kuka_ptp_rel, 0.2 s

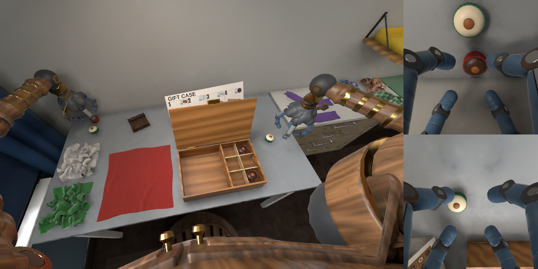R joints 93 81 -101 116 77 -84 -109, 494 -549 139, 0 0 -100, -70 72 0, 70, tips 0 -45 179, 45 0 179, 0 45 179, -45 0 179. L joints 49 77 -94 55 80 -70 -38, 856 529 92, 17 -1 -99, -69 72 -12, 66, tips 0 43 179, 42 0 179, 0 -43 179, -43 0 179. Torso joints 376. Base. Camera 107 -14 809, 55 -11 -83, -19 -98 0

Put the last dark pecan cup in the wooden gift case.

R: GRIP(69.5)
L: PTP_REL {A1 -1.17, A2 -0.20, A3 0.43, A4 -2.46, A5 0.28, A6 0.17, A7 -1.39}
L: GRIP(65.6)
